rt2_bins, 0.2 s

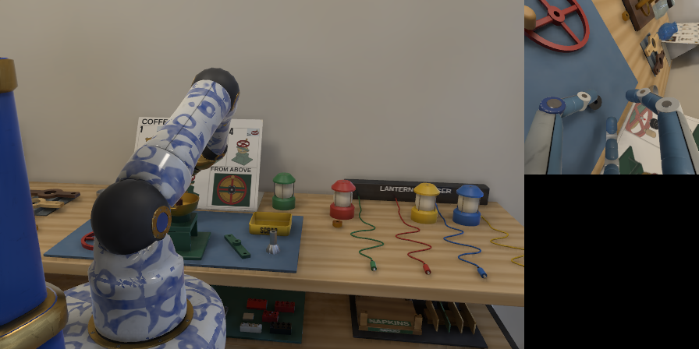R 523 411 80, -21 75 -63, 75 54 38, 48, tips 0 -32 147, 28 16 147, -28 16 147. Base. Camera -398 -445 503, 85 45 -28, 47 -88 0

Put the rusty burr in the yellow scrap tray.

0 126 126 136 125 126 128 193 128 135 128 122 125 128 133 125 128 128 128 128
